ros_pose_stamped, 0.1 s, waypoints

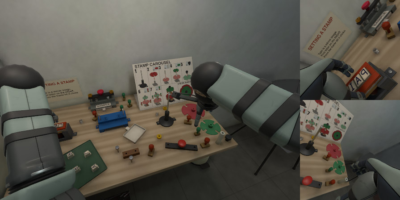R 538 100 1100, 0 0 -100, 100 0 0, 81, tips 13 -10 103, 18 89 104, 3 90 105, -11 90 102. L 256 723 918, 0 -1 -100, -62 -79 1, 48, tips 13 -9 105, 20 -69 106, 6 -69 106, -8 -34 56. Base. Camera 126 51 1475, 65 43 -63, 55 -83 0
right_pose: {position: {x: 0.5384, y: 0.1000, z: 1.0999}, orientation: {x: 0.707, y: 0.707, z: -0.002, w: 0.000}}
right_gripper: {position: 0.0806}
right_thumb: {thumb_x: 0.0125, thumb_y: -0.0103, thumb_z: 0.1033}
right_index: {index_x: 0.0178, index_y: 0.0890, index_z: 0.1043}
right_middle: {middle_x: 0.0033, middle_y: 0.0896, middle_z: 0.1053}
right_ring: {ring_x: -0.0106, ring_y: 0.0899, ring_z: 0.1022}
left_pose: {position: {x: 0.2562, y: 0.7231, z: 0.9183}, orientation: {x: 0.945, y: -0.328, z: 0.000, w: 0.003}}
left_gripper: {position: 0.0480}
left_thumb: {thumb_x: 0.0126, thumb_y: -0.0087, thumb_z: 0.1048}
left_index: {index_x: 0.0203, index_y: -0.0694, index_z: 0.1058}
left_middle: {middle_x: 0.0056, middle_y: -0.0691, middle_z: 0.1057}
left_ring: {ring_x: -0.0084, ring_y: -0.0339, ring_z: 0.0560}
base: {forward: 0.0000, left: 0.0000, turn_left: 0.000}

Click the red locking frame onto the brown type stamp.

right_pose: {position: {x: 0.5380, y: 0.0994, z: 1.1003}, orientation: {x: 0.707, y: 0.707, z: -0.001, w: 0.000}}
left_pose: {position: {x: 0.2535, y: 0.7197, z: 0.9171}, orientation: {x: 0.945, y: -0.326, z: 0.001, w: 0.005}}
left_gripper: {position: 0.0519}
left_thumb: {thumb_x: 0.0126, thumb_y: -0.0069, thumb_z: 0.1045}
left_index: {index_x: 0.0203, index_y: -0.0710, index_z: 0.1058}
left_middle: {middle_x: 0.0056, middle_y: -0.0706, middle_z: 0.1057}
left_ring: {ring_x: -0.0084, ring_y: -0.0339, ring_z: 0.0561}
base: {forward: 0.0002, left: 0.0003, turn_left: 0.000}
